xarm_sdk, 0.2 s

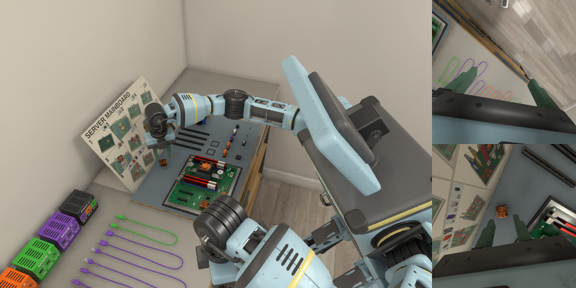R 638 -411 69, 0 1 -100, -98 -18 0, 40. L 526 199 300, 0 0 -100, 0 100 0, 110. Base. Camera 585 462 947, -14 -71 -69, -98 18 0
right.set_servo_cartesian([638.1, -410.5, 69.4, 179.9, 0.3, -79.6])
right.set_gripper_position(307)
left.set_servo_cartesian([525.5, 199.3, 299.6, 180.0, 0.0, -180.0])
left.set_gripper_position(850)
base.move(0.0, 0.0, 0.0)

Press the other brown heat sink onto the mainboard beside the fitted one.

right.set_servo_cartesian([643.4, -417.0, 51.8, 179.8, -0.1, -80.2])
left.set_servo_cartesian([525.5, 199.5, 299.7, 180.0, 0.0, -180.0])
base.move(-0.1, -0.1, 0.0)
